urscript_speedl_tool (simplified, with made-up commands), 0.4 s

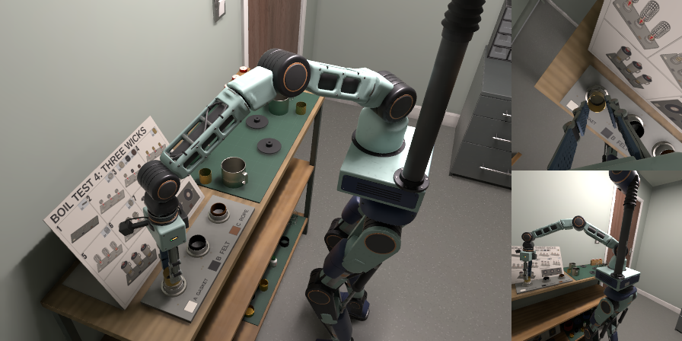R -202 917 664, -3 100 -4, -55 1 84, 37. Base. Camera 1004, 0 67 74, 100 0 0

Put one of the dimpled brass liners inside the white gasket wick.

speedl(in_tool([-0.001, 0.000, 0.025, 0.00, 0.00, 0.00]), a=5)
rq_move(197)
set_base([0.000, 0.000, 0.000])
